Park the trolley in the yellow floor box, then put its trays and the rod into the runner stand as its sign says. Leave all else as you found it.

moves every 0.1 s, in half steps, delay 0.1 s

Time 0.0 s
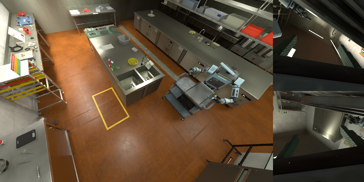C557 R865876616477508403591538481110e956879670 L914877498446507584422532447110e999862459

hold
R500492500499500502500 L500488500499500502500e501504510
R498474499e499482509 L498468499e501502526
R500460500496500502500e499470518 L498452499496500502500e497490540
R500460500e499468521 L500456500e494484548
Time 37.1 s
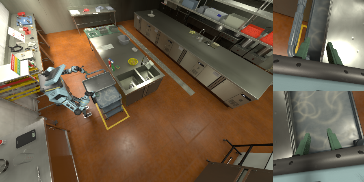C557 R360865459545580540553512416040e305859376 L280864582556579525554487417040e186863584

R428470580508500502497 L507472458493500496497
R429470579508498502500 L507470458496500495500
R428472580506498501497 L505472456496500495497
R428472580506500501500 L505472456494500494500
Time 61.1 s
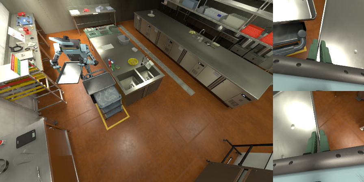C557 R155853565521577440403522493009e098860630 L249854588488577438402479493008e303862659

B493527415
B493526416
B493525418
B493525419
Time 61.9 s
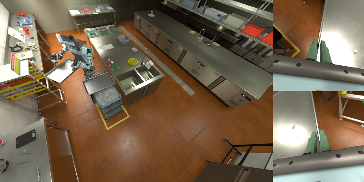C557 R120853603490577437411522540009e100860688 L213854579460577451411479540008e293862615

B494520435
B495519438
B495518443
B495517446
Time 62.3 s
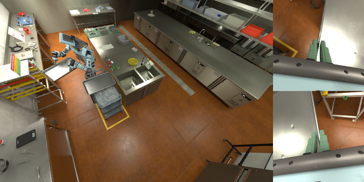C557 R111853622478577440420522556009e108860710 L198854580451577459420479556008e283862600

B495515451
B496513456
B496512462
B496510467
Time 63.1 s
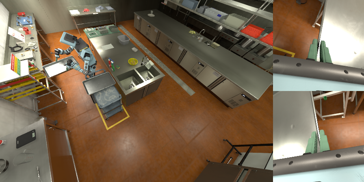C557 R106853645466577446435521573009e124860733 L182854585444577471435479573008e268862585

B500501495
B505498491
B514493477
B524487461
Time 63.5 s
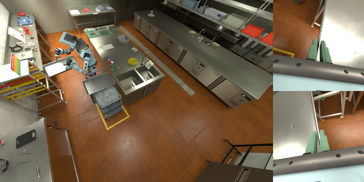C557 R105853648464577448437521575009e125860735 L178853586442577473437479575008e265862583

R486502503500500500500 B529484453
R486504503 B526485458
B517491473
hold
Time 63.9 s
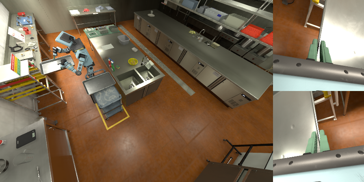C557 R085854663458578452447522582009e119860746 L150854591440578480446480582008e239862578

hold
hold
hold
hold
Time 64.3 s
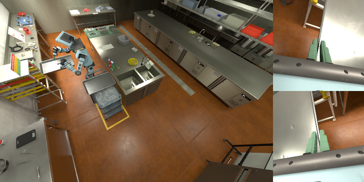C557 R086853663458577453447521582009e118860748 L151853592439577481447479582008e236862577

hold
hold
hold
hold
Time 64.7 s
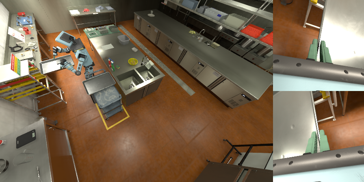C557 R086853663458577453447522582009e118860748 L151854592440577481447479582008e235862577

R495498504
B504500500
B515501499
B531503498
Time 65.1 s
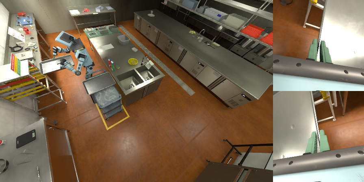C557 R085853663457577453447522582009e118860747 L150853592439577481447479582008e235862577

B543504497
B547503497
B540503498
B525502499
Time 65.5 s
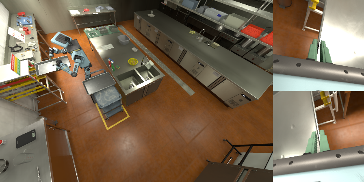C557 R069854652458578453448521583009e105860738 L134854580440578481448479583008e221862567

hold
hold
hold
hold
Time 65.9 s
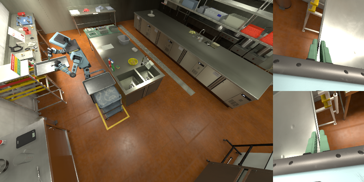C557 R067853651457577453448521583009e100860734 L132853579439577481448479583008e216862563

hold
hold
hold
hold
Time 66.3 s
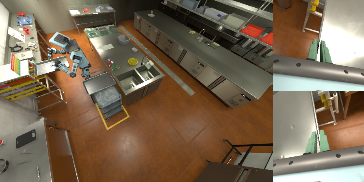C557 R067853651457577453448521583009e101860735 L131854579439577481448479583008e216862563

hold
hold
R500504500501500498500 L500504500501500498500
R502526501502500497500e500526493 L502524501502500497500e495524501
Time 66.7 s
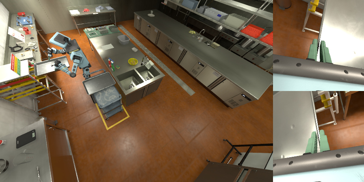C557 R067853651457577453448521583009e101860735 L131854579440577481448479583008e216862563

R500548500e496554488 L502546501502500497500e488552500
R500564500501500498500e493574489 L500562500e484570500
R499542502e489568487 L498544499e480566498
R502532501e490560485 L500534500e480558498
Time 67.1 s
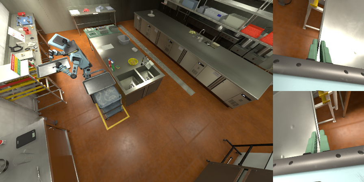C557 R067865651459579455449521583009e100870733 L131865579442579483447479582008e215872564

R502526501e489554484 L502528501498500503500e477554495
R500512500496500502500e483548478 L502516501e469548493
R499496502495500504500e483534478 L500500500498500503500e466534494
R499490502e492516486 L500492500498500503500e480514498
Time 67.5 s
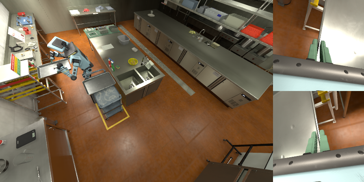C557 R067870651458578454449521583009e098882729 L131871579440578482448479583008e210884563

R500490500
L503498499
R502504501
hold
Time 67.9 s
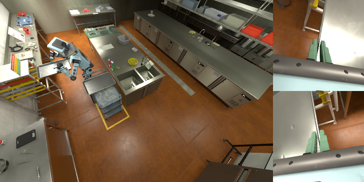C557 R067869651457577453448522583009e097884727 L131869579439577481448479583008e207886563

R489500498e491492511 L492500498e500492493
R475500494e483480520 L477500495e498480480
R465500488e482478515 L465500488e498470473
R460500481499498502500e487484499 L460498481e496468472
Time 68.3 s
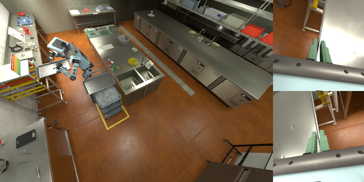C557 R064869650457577453448522583009e095882729 L128870578439577481448479583008e207884561

R459500475 L459498475499500502500e492474479
R458496472 L458498472
R446496465 L446498465
R433496457 L432496459
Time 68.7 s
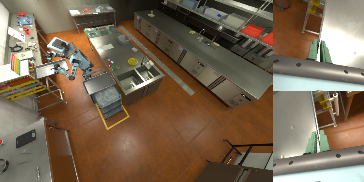C557 R054870644457577453448521583009e092879727 L119870572439577481448479583008e205878557

R420498447 L418498450
R415498444 L414498445
R413496443 L412498444
R414496441e489460433 L409496445
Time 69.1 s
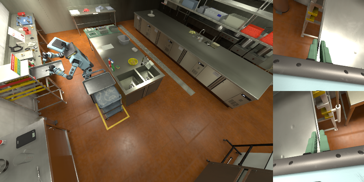C557 R036870633457577453448521583009e089873717 L101870561439577481448479583008e196875557

R414496441 L409496445
R414496441 L409496445
R426496448 L422498455
R443498459 L437498464
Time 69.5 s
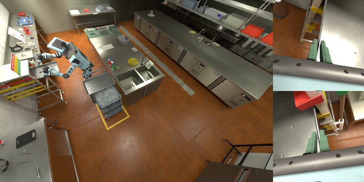C557 R017870621457577453448521583009e086862702 L082870549440577481448480583008e184867560

R459500468 L455500475
R471502475499500502522 L466500482
R483502482 L478500489
L489498498
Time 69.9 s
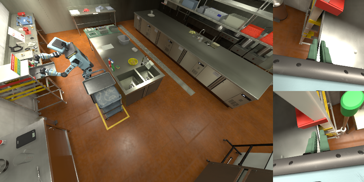C557 R008871615456577453448521583015e086851693 L073871543439577481448480583008e176862562

L497498501500500500500
R502500501
R507486504 L485498493
R515468509500500500496 L466498482
